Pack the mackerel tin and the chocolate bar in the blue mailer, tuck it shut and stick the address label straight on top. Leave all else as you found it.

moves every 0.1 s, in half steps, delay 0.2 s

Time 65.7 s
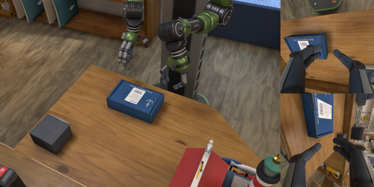C547 R479715504470557424479418447030t500476645i512523646m488523646e491666623 L529710462480598502577517439030t500524645i512477647m488477647e584673532

hold
L481506499502500503500t500495500i500505500m500505500
L458514494504500507500
L429524488506498510500i500505500m500505500
L407532482506498515500t500495500i500506500m500505500
R501500502 L392538481507498517500t500495500i500505500m500505500
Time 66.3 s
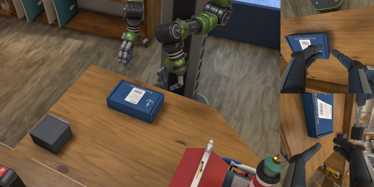C547 R479715504470557424479418447030t500476645i512523646m488523646e491666623 L522712461477597504577521439021t500520645i512481647m488481647e581672529

L388538481508498518500i500505500m500505500
L388538481508498518500t500495500i500506500m500505500
L391538482508498518500t500495500i500506500m500505500
L411544486507498517500t500495500i500506500m500505500
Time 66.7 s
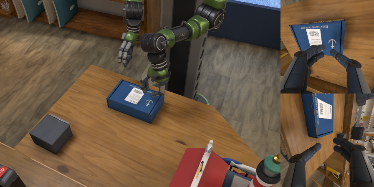C547 R479715504470557424479418447030t500476645i512523646m488523646e490666623 L501719458467594509575532442011t500515645i512487647m488487647e571670521

L436548488505498513500t500495500i500506500m500505500
L465548495t500495500i500505500m500505500
L486542499t500495500m500505500
L499528503t500498499i500503499m500502499
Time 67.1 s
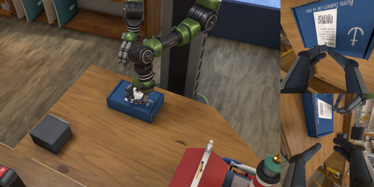C547 R479715504470557424479418447030t500476645i512523646m488523646e490666623 L488728456460591512572540444000t500509645i512494647m488492647e563666515

Lt500497499i500506498m500505498
Lt500495498i500509497m500508497
L502510503t500494498i500509497m500508497
L504494502t500501499i500503498m500501498
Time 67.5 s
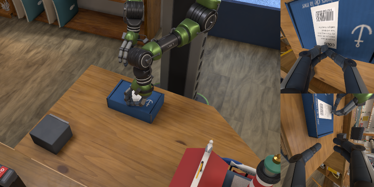C547 R480715504470557424479418447030t500476645i512523646m488523646e490666623 L487730455458590512572541444000t500504643i512494647m488494646e563666514

L508472502t500512501i500491500m500489500
L525448500498502497500t500520502i500483500m500483501
L546432497496502493500t500519502i500482501m500483501
L575438494495502487500t500512501
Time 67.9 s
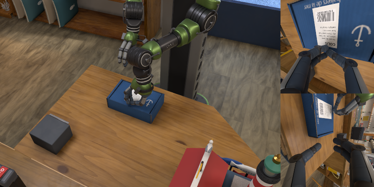C547 R479715504470557424479418447030t500476645i512523646m488523646e490666623 L488726455460591512572540444006t500512644i512489646m488489646e564667515

L592450492493504483500
L597460489493504483500
L593468489493504483500
L575476490495502487500m500499500
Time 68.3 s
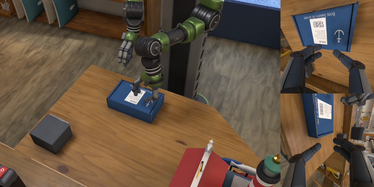C547 R479715504470557424479418447030t500476645i512523646m488523646e490666623 L503716453468594509574531441029t500524645i512477647m488478646e570669518

L556482493497502490500
L531490498
L513494499498500497500
hold
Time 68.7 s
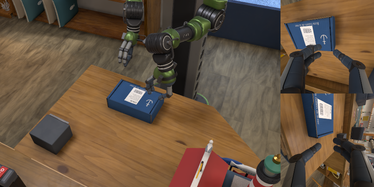C547 R479715504470557424479418447030t500476645i512523646m488523646e490666623 L514713452474596507575525439030t500524645i512477647m488477646e574670521

hold
hold
hold
hold
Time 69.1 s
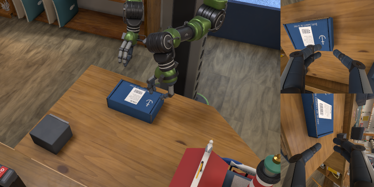C547 R479715504470557424479418447030t500476645i512523646m488523646e490666623 L515712451475597506576524439030t500524645i512477647m488477646e573670521

hold
hold
hold
hold
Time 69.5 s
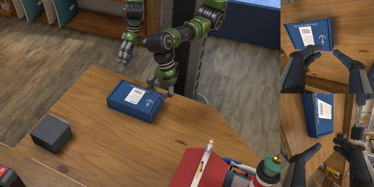C547 R479715504470557424479418447030t500476645i512523646m488523646e490666623 L515712451475597506576524439030t500524645i512477647m488477646e573670521

hold
hold
hold
hold
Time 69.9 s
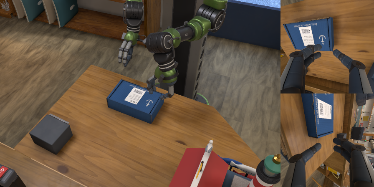C547 R479715504470557424479418447030t500476645i512523646m488523646e490666623 L515712451475597506576524439030t500524645i512477647m488477646e573670521

done
